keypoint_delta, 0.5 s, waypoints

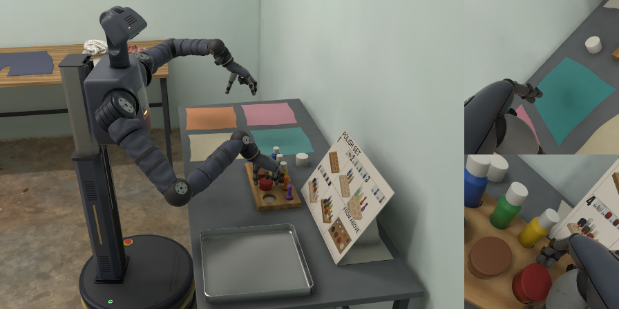R 120 1016 1534, 0 100 0, 99 0 13, 62, tips 15 8 124, 24 85 126, 6 85 126, -10 40 66, -22 39 59. L 28 828 1968, 0 100 0, -100 0 9, 96, tips 15 12 123, 24 -105 124, 6 -106 125, -10 -40 70, -22 -39 63. Base. Camera 1070, -1 50 86, 100 1 0

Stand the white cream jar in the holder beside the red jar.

R496464494504501503496500502t500501500i500500500m500500500r500500500l500500500 L529506478521500499480500501t500486502i500514501m500512500r500500495l501500496 B500500500
